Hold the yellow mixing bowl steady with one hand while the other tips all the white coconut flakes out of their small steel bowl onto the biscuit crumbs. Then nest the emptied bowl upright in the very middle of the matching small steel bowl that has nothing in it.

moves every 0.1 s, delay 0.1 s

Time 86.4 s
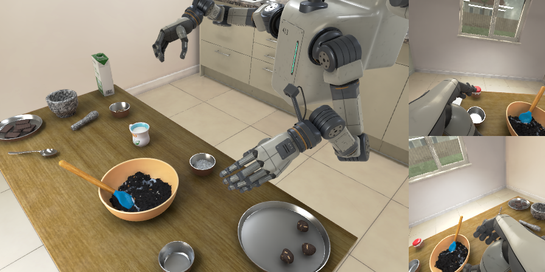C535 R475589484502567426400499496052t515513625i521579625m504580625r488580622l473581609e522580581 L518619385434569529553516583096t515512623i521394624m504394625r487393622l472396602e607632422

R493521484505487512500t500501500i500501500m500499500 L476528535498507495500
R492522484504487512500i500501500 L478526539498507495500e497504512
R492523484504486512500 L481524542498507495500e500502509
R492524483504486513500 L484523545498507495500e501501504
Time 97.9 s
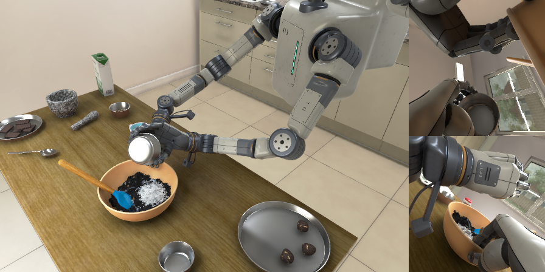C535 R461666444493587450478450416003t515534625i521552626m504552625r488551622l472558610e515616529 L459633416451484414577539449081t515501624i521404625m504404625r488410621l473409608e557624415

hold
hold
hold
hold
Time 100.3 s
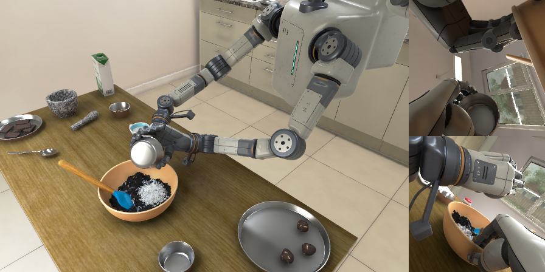C535 R461666444493587450478450416004t516534625i521552626m504552625r488552622l472559610e515616529 L461635413455492411577547457081t515501624i521404625m504404625r488410621l473409608e558625415

Rt500486499i500518500m500516500r500516500l500510499 L509505485516495505500
Rt500479499i500525500m500521500r500527500l500518500 L509505483516494506500
Rt500485499r500522499l500514500 L509504482516494506500
Rm500512500l500512499 L508503481517495505500
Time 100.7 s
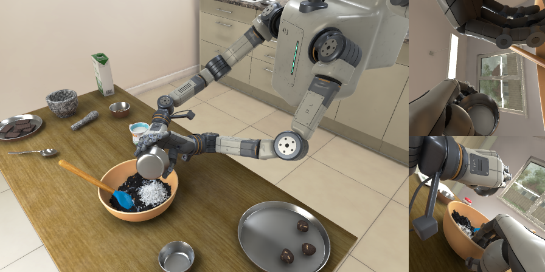C535 R461666444493586450478450416033t516520625i521570626m504568625r488568623l472571610e515616529 L466638407463510408575562477081t515501624i521404625m504404625r488410621l473409608e560626416

Rr500504499 L509504480517495505500
L509504480517494506500
L508503480516494506500
L507503479516495505500
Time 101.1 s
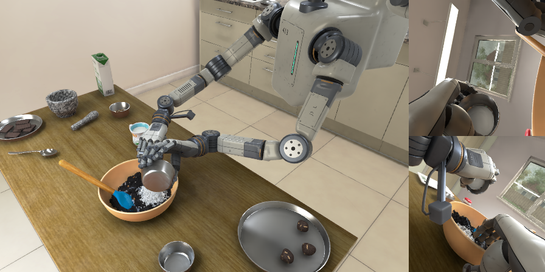C535 R461666444493586450478450416052t515513624i521580626m504580625r488581621l472583609e515616529 L470640398469531410570572500081t515501624i521404625m504404625r488410621l473409608e564627414

L507503479516495505500e505498492
L507503479517494505500
L507503479516495506500
L507503479516495506500
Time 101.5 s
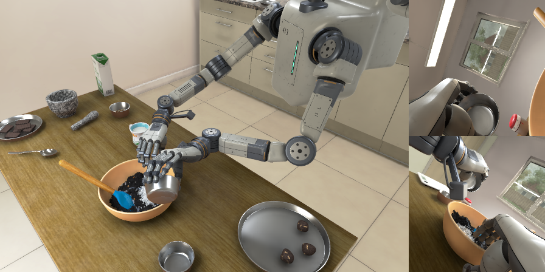C535 R461666444493586450478450416052t515513624i521580626m504580625r488581621l472583609e515616529 L473642389473550418562574524081t515501624i521404625m504404625r488410621l473409608e566627412

R500499501 L506503479516495505500
R500493503e496496509 L506504480516494505500
R500485506 L506504481516494505500
R501476508 L505504481516495505500
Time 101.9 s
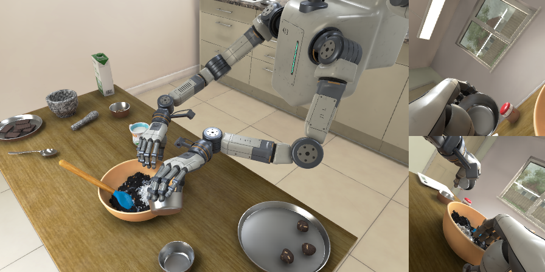C535 R461665444493587450478450416052t515513624i521580626m504580625r488581621l472583609e514616531 L477645381474567430553571547081t515501624i521404625m504404625r488410621l473409608e569627409

R503471509 L505504481517495506500
R505469510 L505505482517495506500
R507468512 L505506483516494505500
R510468513 L504507484516494505500
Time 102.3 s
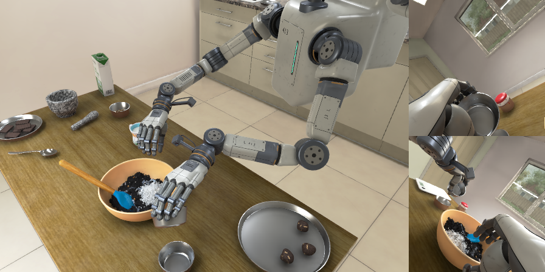C535 R463654448493587450478450416052t515513624i521580626m504580625r488581621l472583609e512611541 L479647373472580447542560568081t515501624i521404625m504404625r488410621l473409608e571626407

R513472515 L503507485516495506500e502497494
R514475516 L504508485516495506500
R515479516e501484525 L504508486517495505500
R512484513e502487520 L503510488517495505500
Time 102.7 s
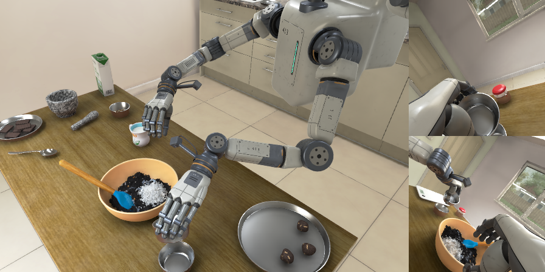C535 R468640456493587450478450416052t515513624i521580626m504580625r488581621l472583609e512603557 L481652366467589468529542586081t515501624i521404625m504404625r488410621l473409608e572625405

R509490510e503492514 L502510490516494506500
R506495505 L502511491516494506500
L502512492516495505500
L502512494515495505500
